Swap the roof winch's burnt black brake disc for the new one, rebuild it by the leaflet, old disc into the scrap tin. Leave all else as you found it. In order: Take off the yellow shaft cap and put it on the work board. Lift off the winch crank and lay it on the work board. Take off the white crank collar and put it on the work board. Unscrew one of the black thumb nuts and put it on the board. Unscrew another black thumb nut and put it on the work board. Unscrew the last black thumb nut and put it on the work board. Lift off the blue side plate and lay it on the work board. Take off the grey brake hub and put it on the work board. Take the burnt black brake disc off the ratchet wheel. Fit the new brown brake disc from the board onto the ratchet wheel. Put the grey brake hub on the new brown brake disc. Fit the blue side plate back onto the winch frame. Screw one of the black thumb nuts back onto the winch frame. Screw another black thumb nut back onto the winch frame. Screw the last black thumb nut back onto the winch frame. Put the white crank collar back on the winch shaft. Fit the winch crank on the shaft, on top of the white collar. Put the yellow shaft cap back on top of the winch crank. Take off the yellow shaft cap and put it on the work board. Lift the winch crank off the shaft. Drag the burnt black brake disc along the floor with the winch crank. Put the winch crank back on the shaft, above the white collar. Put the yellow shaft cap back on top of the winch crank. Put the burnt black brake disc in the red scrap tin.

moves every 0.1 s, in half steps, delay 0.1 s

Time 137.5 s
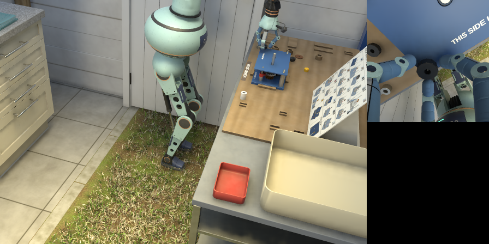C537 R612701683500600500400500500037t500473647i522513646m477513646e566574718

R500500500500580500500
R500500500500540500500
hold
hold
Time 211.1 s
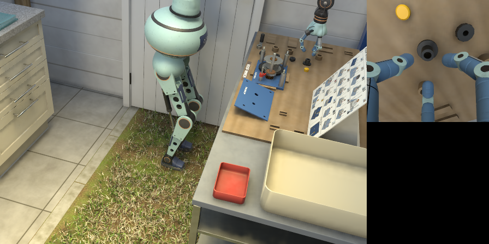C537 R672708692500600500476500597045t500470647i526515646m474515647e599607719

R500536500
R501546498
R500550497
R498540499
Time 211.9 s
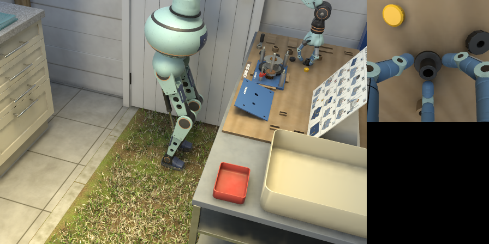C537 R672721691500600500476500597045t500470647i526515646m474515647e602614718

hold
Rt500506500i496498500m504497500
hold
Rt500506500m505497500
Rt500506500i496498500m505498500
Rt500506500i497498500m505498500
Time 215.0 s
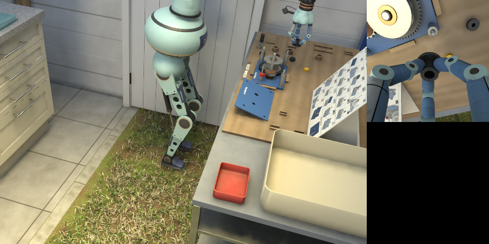C537 R642685667501600500595499530017t500486646i515509646m485509647e577585712

R419454435502598501500
R423454436499594502500
R429458442499586502500
R445468457500568503500
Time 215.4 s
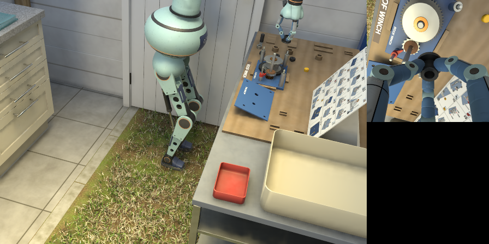C537 R624675652501600500591499458017t500486646i515509646m485509647e566579708

R463478469499546502500
R484488485499522502500
hold
R500500500
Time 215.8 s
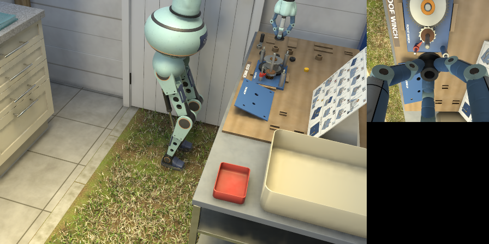C537 R615669645500600500569500428017t500486646i515509646m485509647e562577707

hold
R500504500
R500524500
R499546502
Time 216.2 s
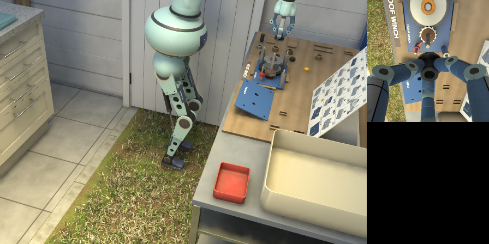C537 R615670645500600500569500428017t500486646i515509646m485509647e562577707

R497560500
R497564500
R497552500
R499534502
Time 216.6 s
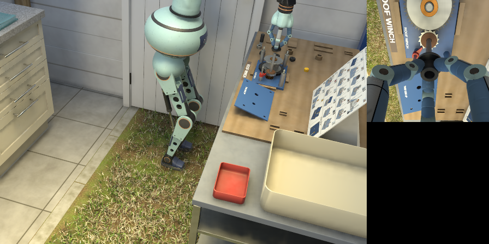C537 R615682645500600500569500428017t500486646i515509646m485509647e564580704

R499522502i482491490m520486487
R500516500
R500508500
hold
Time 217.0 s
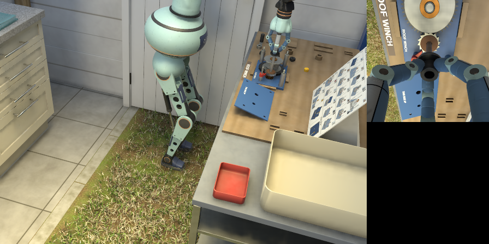C537 R615688645500600500569500428017t500486646i515509646m485509647e566582703

hold
R500518500
R500538500
R500554500
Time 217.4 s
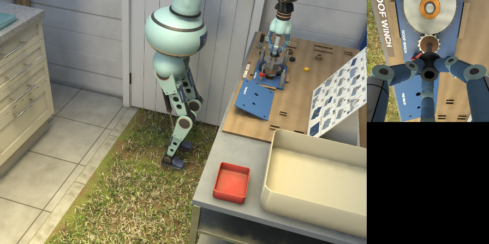C537 R615691646500600500569500428017t500486646i515510646m484509647e566582702

R500558500
R500560500
R500554500
R500544500
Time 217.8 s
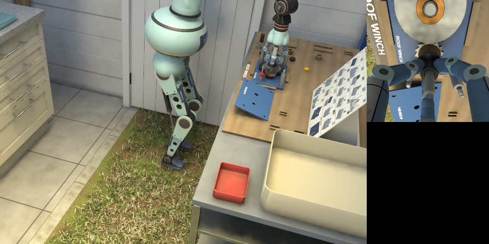C537 R615704646500600500569500428017t500486646i515510646m484509647e569587699

R500530500
R500516500t499515493i483490491m521487487
Rt499515493
Rt499515493
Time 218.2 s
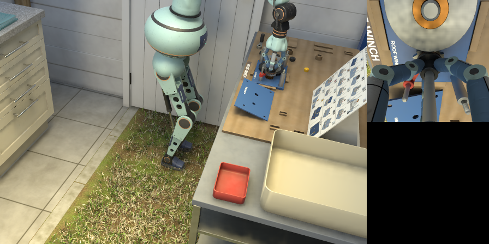C537 R615709646500600500569500428017t500486646i515509646m484509647e571591696

Rt499515492
Rt499511494i487493493m516490491
Rt500504498i496497498m506497497
Rt500499500i501500500m499500500
Rt500497500i503502500m497502500
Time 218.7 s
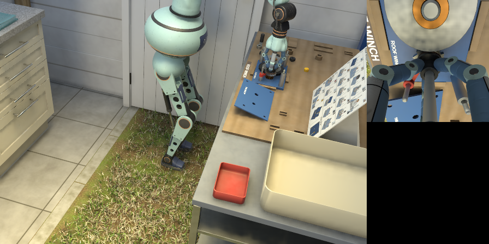C537 R615709646500600500569500428018t500486647i515509646m484509647e571591696

Rt500495500i504503500m496502500
Rt500488500i509505500m492505500
Rt500490500i506503500m494503500
Rt500494500i503501500m497502500
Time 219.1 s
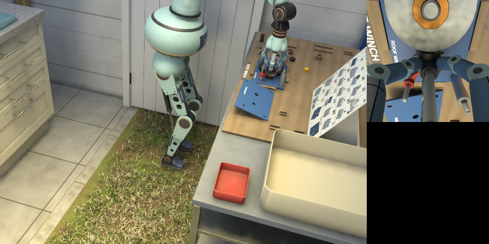C537 R615709646500600500569500428029t500479647i520512646m480512647e571591696

hold
hold
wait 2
R500468500t500488500i510506500m491506500
R500432500t500477500i521512500m480511500
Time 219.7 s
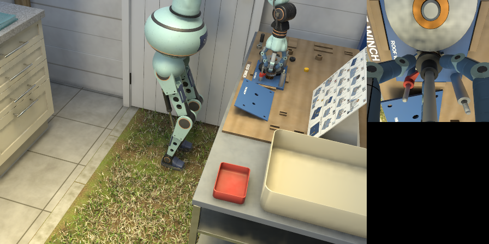C537 R615709646500600500569500428038t500473647i523514646m476514647e571591696

R500410500t500471500i526514500m475514500
R500406497501504498500
R494426488509524489500
R484450478519548479500
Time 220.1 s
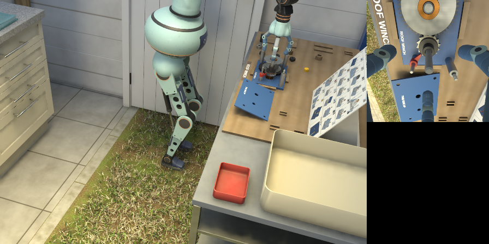C537 R615692645501600500569499427091t500445647i546526647m454526647e566583702

R472472471529566472500i501501500
R462484468536574470500
R453492469542576469500
R446496471545578469500
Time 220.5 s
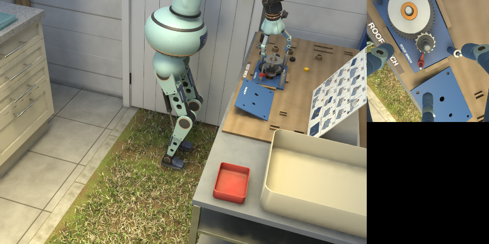C537 R609684640526595516524510403099t500442647i550528647m450528647e557581697

R443500469549578467500
R443504466551574466500
R442508460553574465500
R443514456551572464500
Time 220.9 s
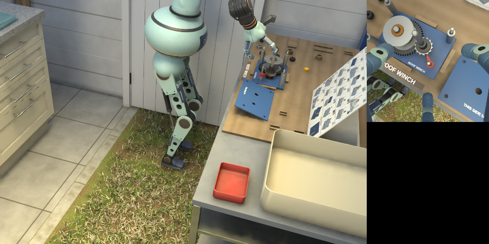C537 R599683634556579524480541411099t500442647i550529647m450528647e545583687

R442524450549570462500
R439534445547568463500
R436546443543564465500
R435558444543564465500
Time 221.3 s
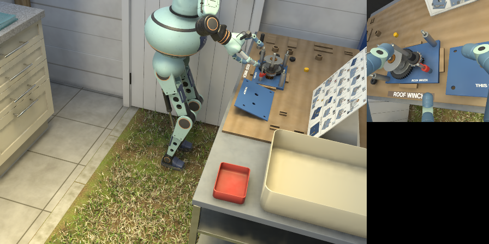C537 R585688621587549508458580457099t500442647i550529647m450528647e533592676

R438566449538556471500
R443570456534550476500
R450568466528542481500
R459560478521534486500
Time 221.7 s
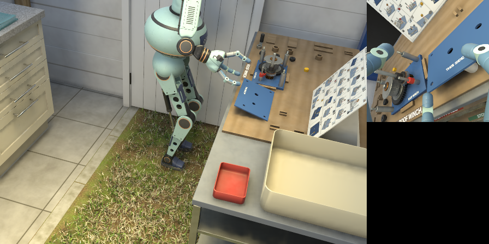C537 R572702609593531482468595497099t500442647i550529647m450528647e522606665

R476538489512520491500
R492514497
hold
hold
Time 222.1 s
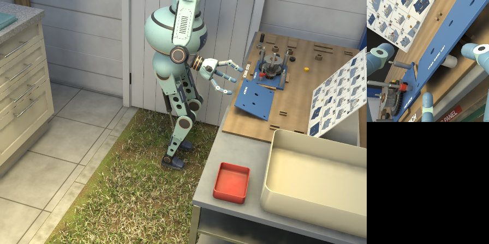C537 R568709607592528473473596508099t500442647i550529647m450528647e518613662

R514510498500502500500
R528522496498502499500
R535526494
R533522493498502499500
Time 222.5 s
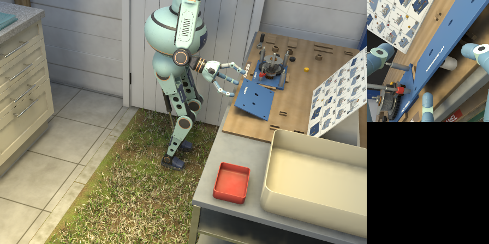C537 R570711606592527472474596508099t500442647i550529647m450528647e520615661

R532516492
R535512491
R536510490500500500500
R533508490
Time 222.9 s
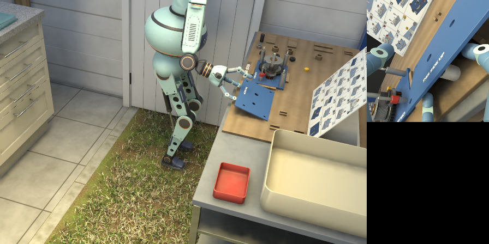C537 R579715604592527472474596507099t500442647i550529647m450528647e525619659

R526502492
R519492495
R512484497
R507482498
